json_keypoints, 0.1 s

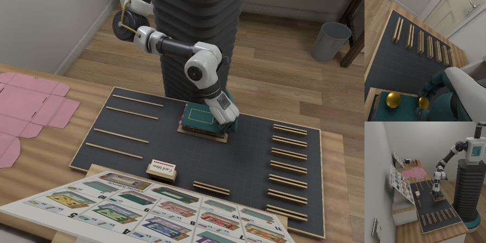R 426 -418 77, -1 -8 -100, 100 4 -2, 16, tips 15 30 124, 23 60 125, 6 62 124, -10 43 56, -22 42 51. Base. Camera 600 -789 725, -37 38 -85, 75 66 -3
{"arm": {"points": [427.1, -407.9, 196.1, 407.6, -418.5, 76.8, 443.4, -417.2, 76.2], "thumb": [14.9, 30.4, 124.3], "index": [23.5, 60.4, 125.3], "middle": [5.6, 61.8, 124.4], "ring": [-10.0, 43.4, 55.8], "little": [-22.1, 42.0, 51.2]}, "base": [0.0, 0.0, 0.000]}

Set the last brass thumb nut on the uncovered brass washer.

{"arm": {"points": [432.6, -409.4, 195.8, 416.4, -413.6, 76.5, 435.5, -422.7, 76.1], "thumb": [16.7, 49.7, 118.3], "index": [22.1, 52.2, 122.3], "middle": [5.5, 51.4, 119.8], "ring": [-10.3, 42.7, 55.9], "little": [-21.5, 41.6, 51.4]}}
